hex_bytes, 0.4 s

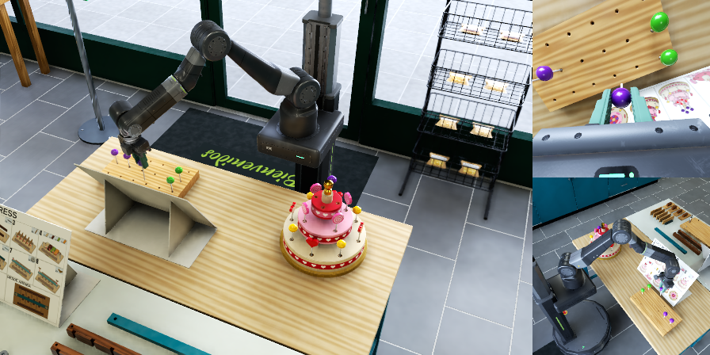R -448 1193 1467, 9 99 11, 77 1 -64, 27. Base. Camera 1346, -1 65 76, 100 1 0

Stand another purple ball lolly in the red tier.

895C9A6E480080E79CFFF800800800
